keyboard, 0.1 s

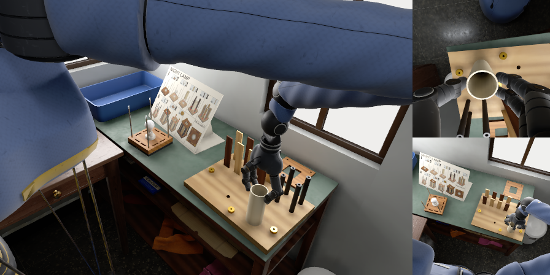R 209 688 714, -1 100 1, -56 -1 83, 50, tips 0 -37 176, 15 37 178, -15 36 178. Camera 1611, 3 56 83, 100 -5 0

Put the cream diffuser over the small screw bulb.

> r3 x15
